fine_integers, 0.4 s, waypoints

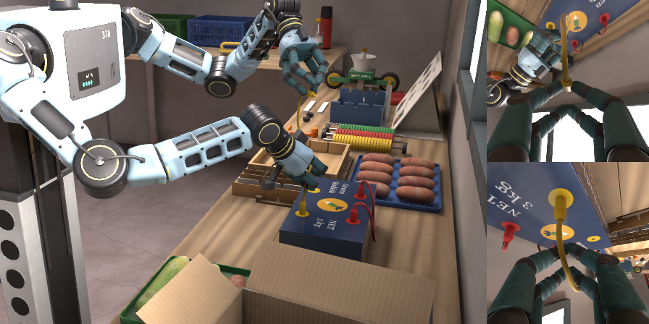R 604 64 179, 37 61 -71, -86 51 0, 0, tips 18 -5 129, 19 4 131, -19 5 130, -19 -4 130. L 576 134 371, 47 -54 -69, 75 66 0, 7, tips 18 11 130, 19 -13 131, -19 -5 130, -19 5 130. Base. Camera 801 -989 635, -30 88 -37, 95 32 0
60437,6413,17889,-11891,20950,4889,0,1809,-510,12916,1857,407,13056,-1857,492,12983,-1857,-446,12982,57556,13424,37133,9855,21617,-4195,734,1838,1077,13049,1857,-1277,13064,-1857,-549,12978,-1857,542,12974,0,0,0

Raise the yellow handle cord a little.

59231,7334,18726,-13464,20201,5531,0,1821,1904,11262,1857,-3408,9871,-1857,-3109,10034,-1857,3108,10035,56441,18525,28141,10046,21672,-4221,0,1839,153,12725,1957,291,12406,-1857,696,12384,-1857,-703,12380,8,-3,0
